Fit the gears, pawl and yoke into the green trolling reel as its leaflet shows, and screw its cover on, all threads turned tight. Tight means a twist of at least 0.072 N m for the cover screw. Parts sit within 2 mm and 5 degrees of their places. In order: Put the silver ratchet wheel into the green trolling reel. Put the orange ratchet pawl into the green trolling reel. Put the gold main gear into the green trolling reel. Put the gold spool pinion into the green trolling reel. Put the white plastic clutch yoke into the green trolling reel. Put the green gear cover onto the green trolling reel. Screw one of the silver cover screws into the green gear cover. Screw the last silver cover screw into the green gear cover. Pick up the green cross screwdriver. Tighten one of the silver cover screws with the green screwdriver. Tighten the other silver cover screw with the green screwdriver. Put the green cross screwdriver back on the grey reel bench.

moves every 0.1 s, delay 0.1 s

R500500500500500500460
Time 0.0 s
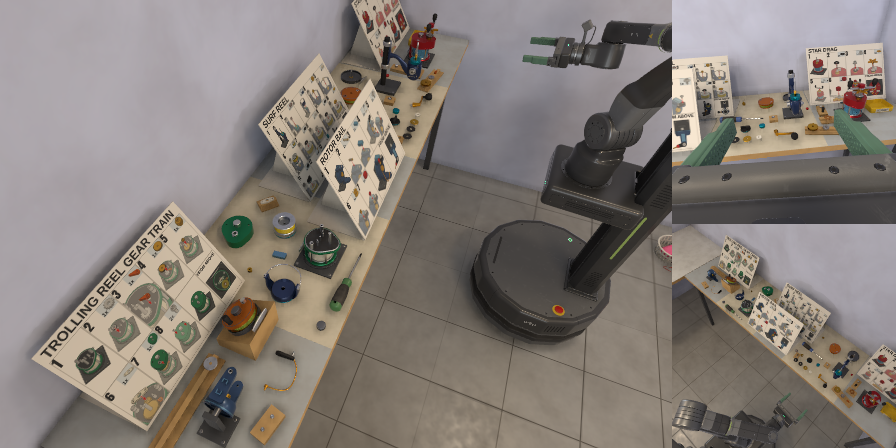C551 R655681586412515546546497589110e721610489

R495505508499498498460
R488513519497496494460
R481520530496494491460
R477525536496492490460
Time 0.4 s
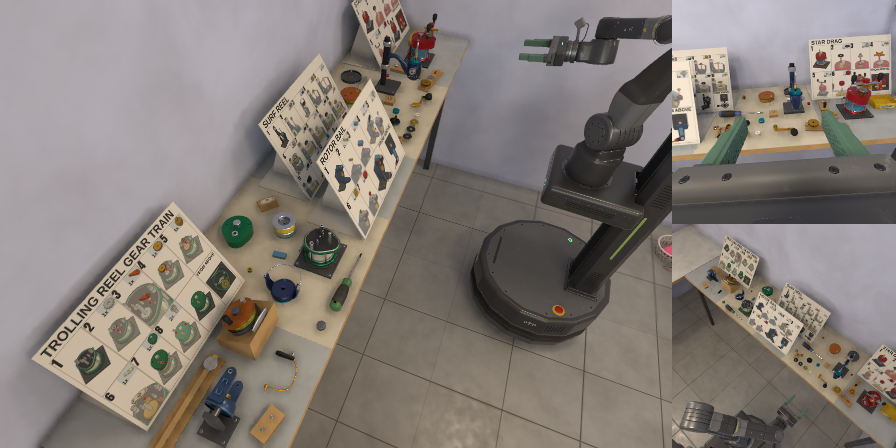C551 R652685591411521541542497591072e720608497

R474528541496492490465
R472529544496493491500
R472529544497494491500
R472529544497494491500
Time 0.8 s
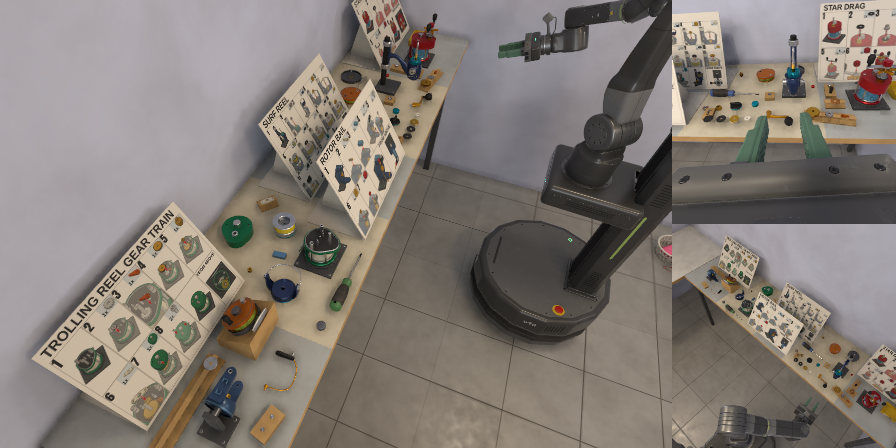C551 R640697610411536529530497595035e713605529

R472529543497493492500
R473530543498493492500
R473531543498494492500
R472531542499495492500
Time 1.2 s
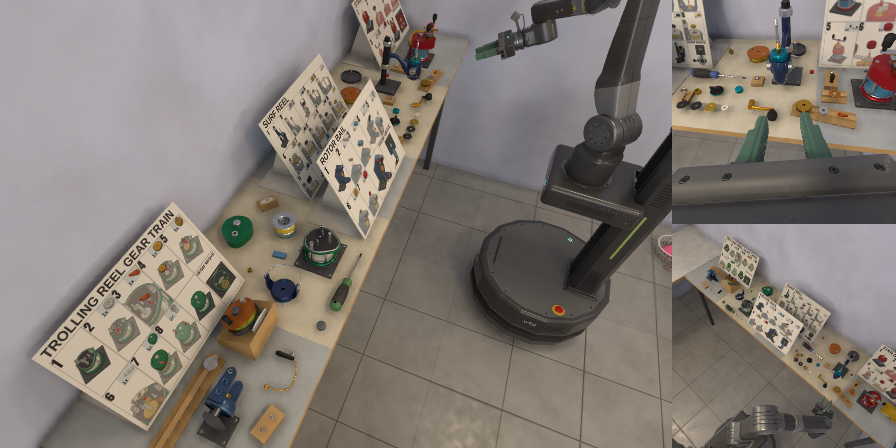C551 R628711630414549517519499598035e701612556

R472531542499495492500
R473530541499494491500
R474530539499494491500
R475529535499495491500
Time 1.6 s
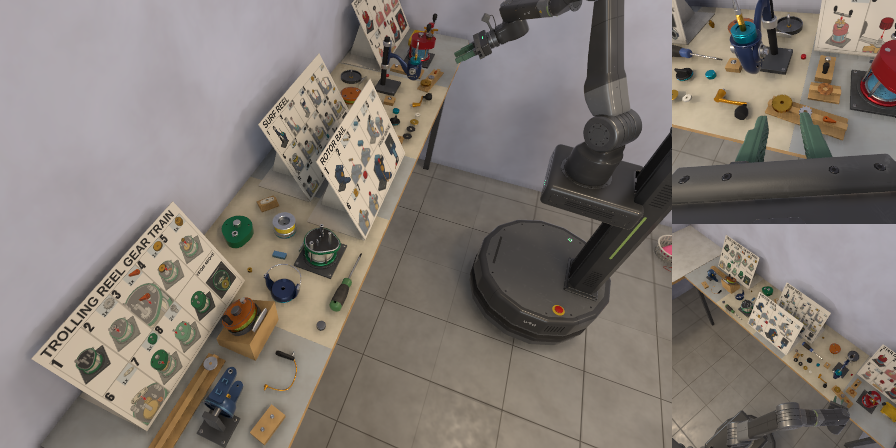C551 R616726649420560508509499600035e688624577

R478526526499496492500
R481522515500498494500
R488514506
R496504501
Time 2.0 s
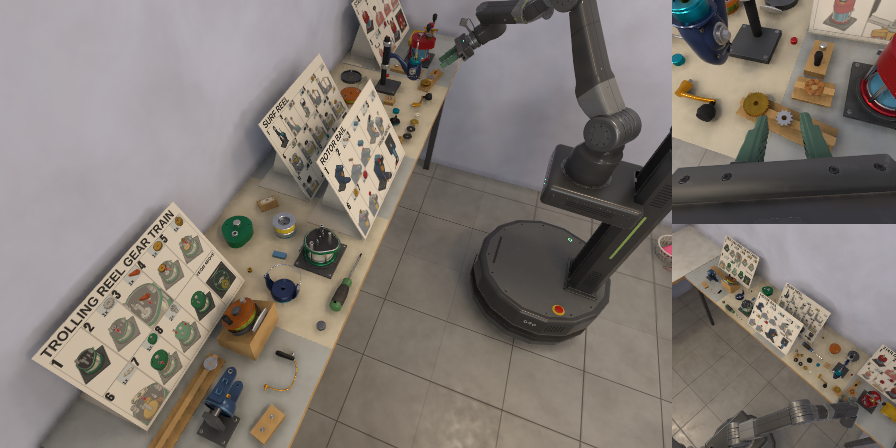C551 R606738660427568502504501600035e677638589

R500499499
hold
R500499499
hold
hold
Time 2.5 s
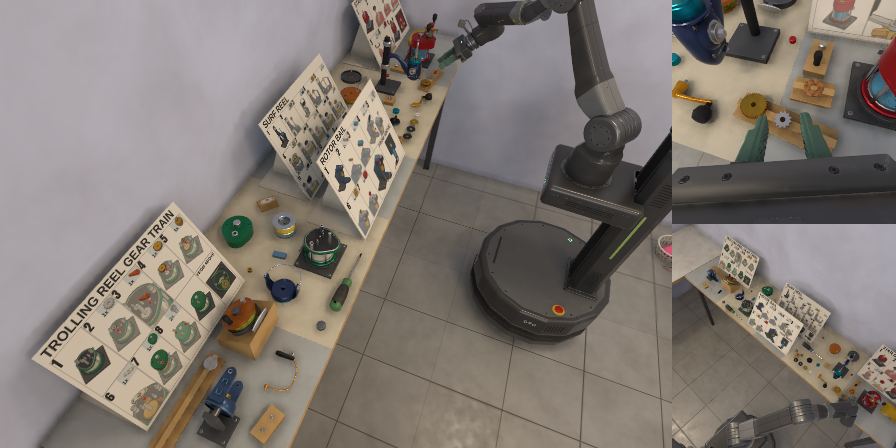C551 R606738660427568503504500600035e676639590

R501497498
hold
hold
hold
R490511498
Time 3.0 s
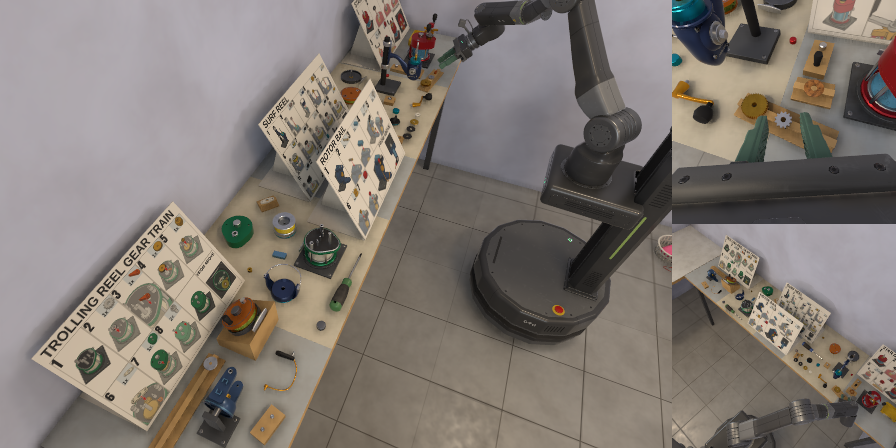C551 R606738660427568503504500600035e676638590

R482523498
R483526498
R489520498
R494512498
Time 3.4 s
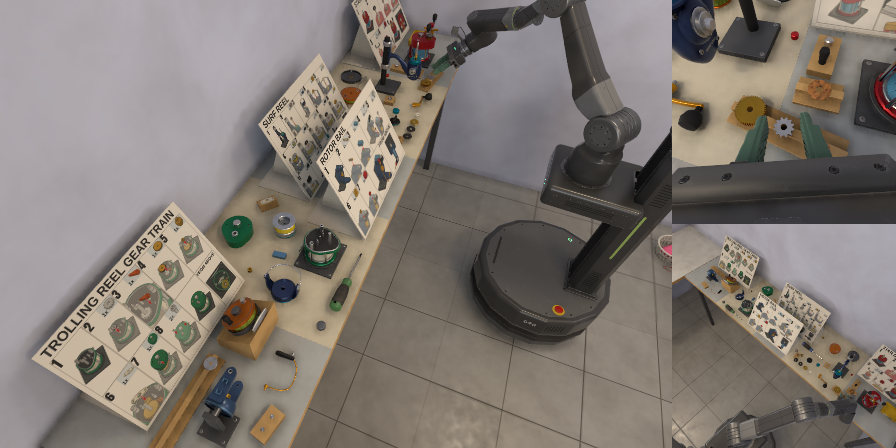C551 R600746660427568503504500600035e672644592

R498507498
R500504499
R501503499
hold
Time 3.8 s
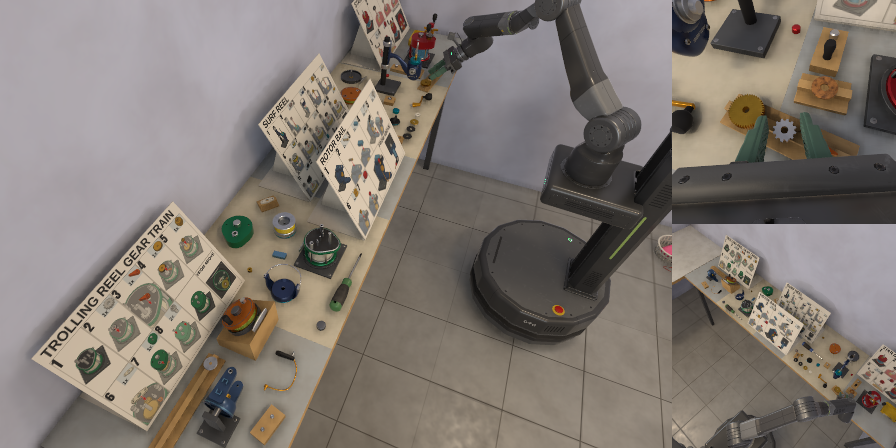C551 R598750659427568503504500600035e670646594

hold
hold
R500499499500500500465
hold
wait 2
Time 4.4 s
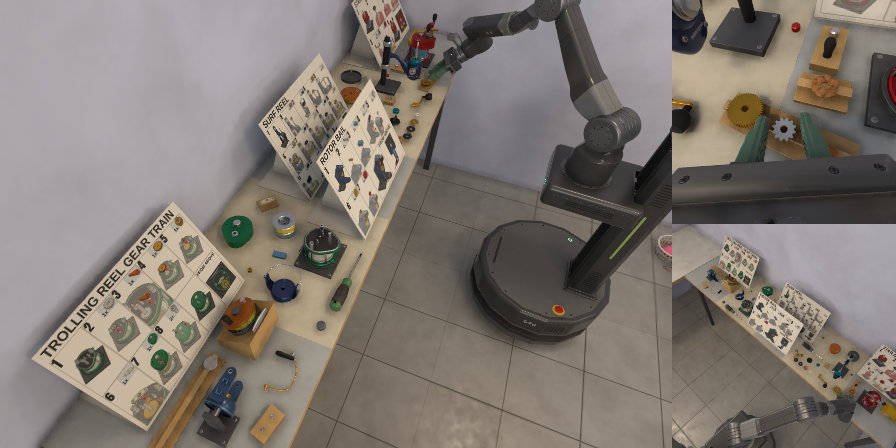C551 R598751659427568503504500600024e670647594

hold
hold
R501493499
R501485499
R499472498501501502500
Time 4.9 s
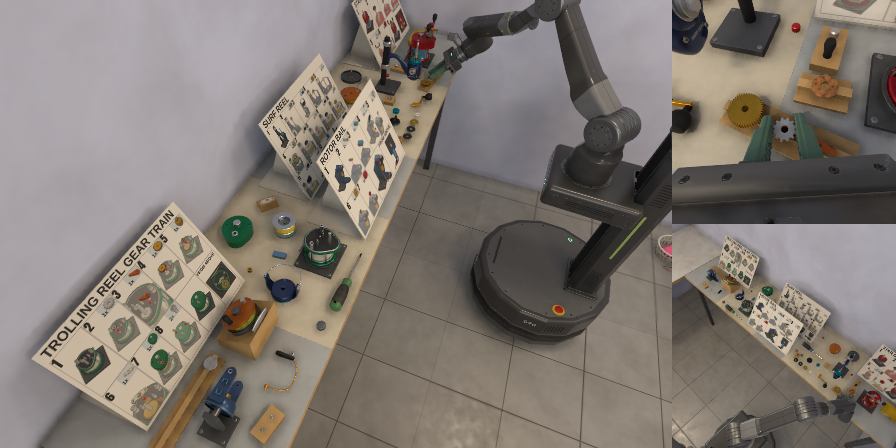C551 R598750659427568503504500600024e670646594

R495458498503503505500
R491448497504505508500
R488443495505507512500
R486441491506508513500
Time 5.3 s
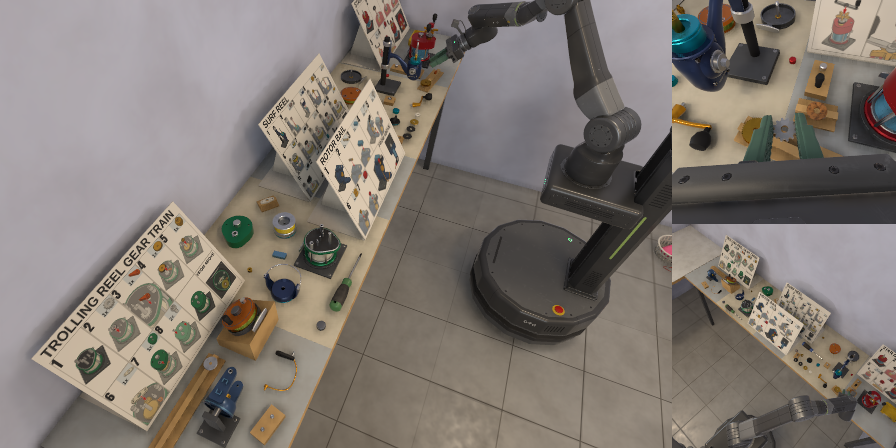C551 R596733659423563509509497600024e674637587

R486440487506508513500
R484444481505507511500
R481449475503505509500
R476456467501502506500
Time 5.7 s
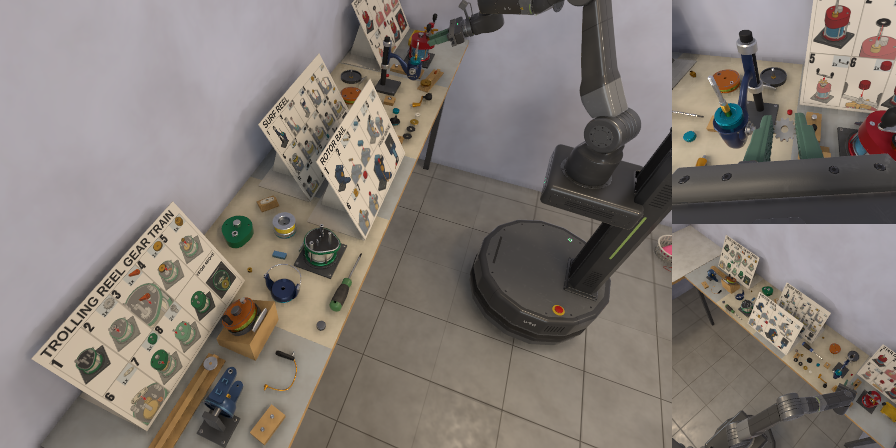C551 R589708654414546524522491597024e679625574

R474464461500499503500
R472473456499498501500
R472482452498498498500
R473488449497500496500
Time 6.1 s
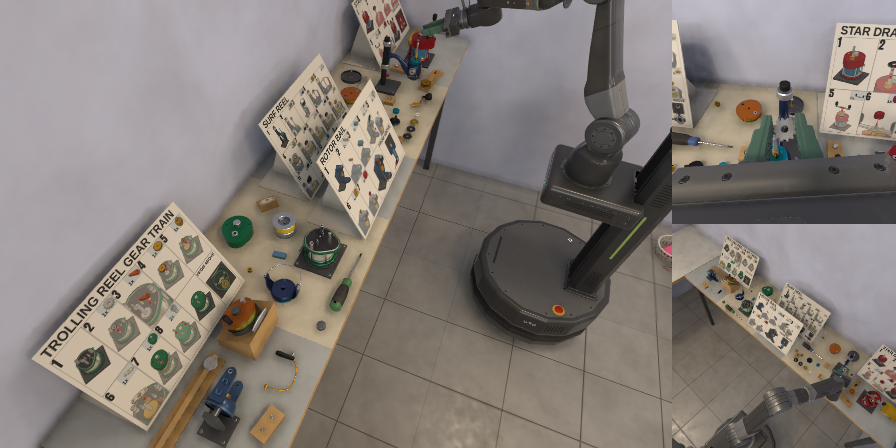C551 R577692638412541524523492597024e679619560

R474492448497502496500
R476492447498503498500
R477491447499504501500
R478490446499503504500
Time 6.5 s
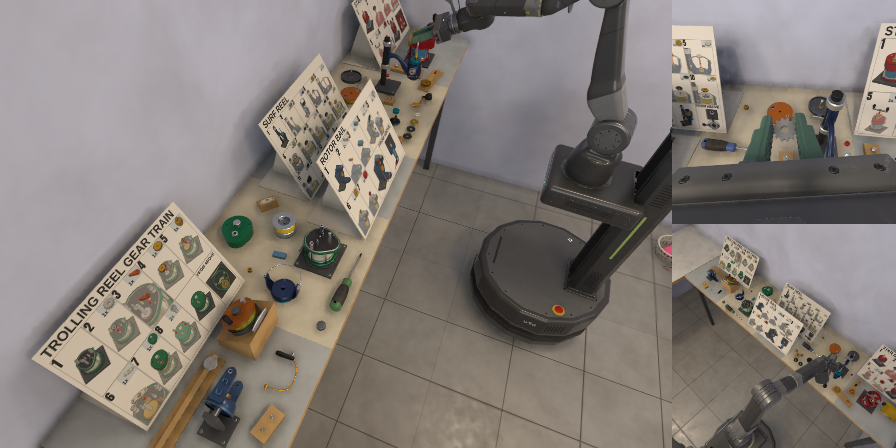C551 R565688615415546524525495597024e677615547

R479489445499500507500
R482490447499498508500
R485492452499496507500
R488494461499495505500
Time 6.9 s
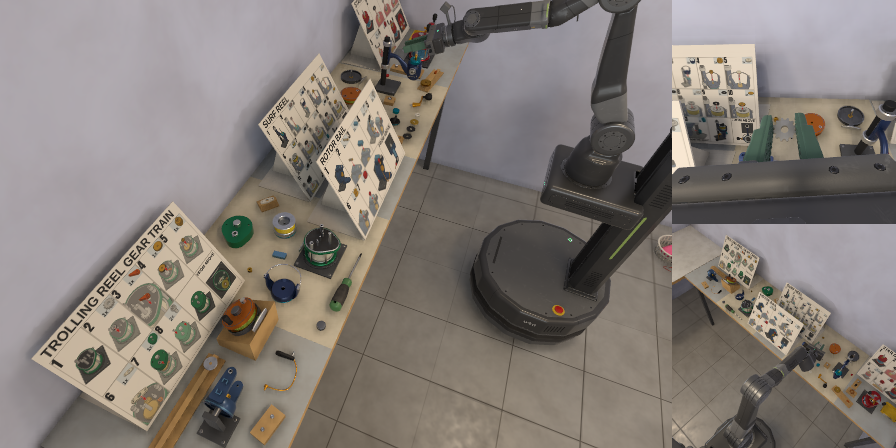C551 R555684591411539525526499597024e677613536

R492494474499496504500
R495495485499497503500
R499497494500498501500
hold
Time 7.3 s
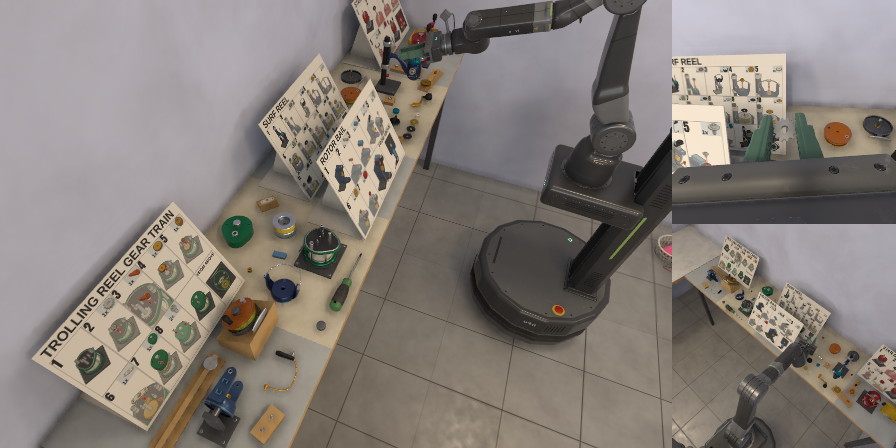C551 R551682579408533519521501598024e678612534

hold
hold
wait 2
R502500501
hold
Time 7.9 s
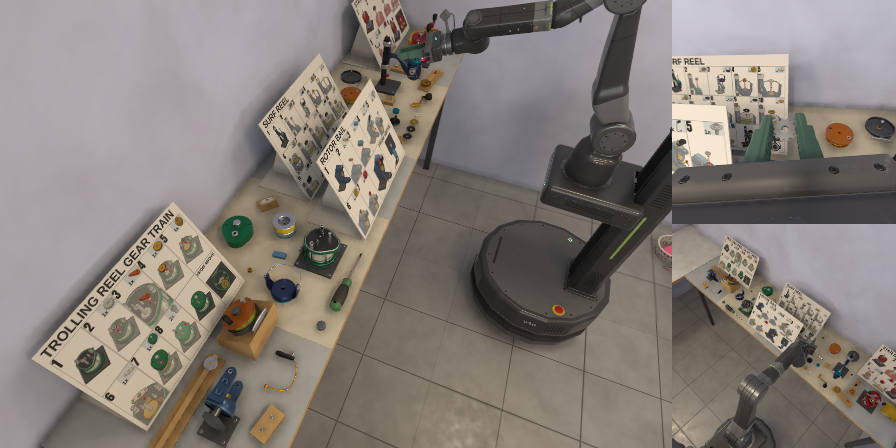C551 R551682579408534519520501598024e678612534

hold
hold
B502502500
B509507501
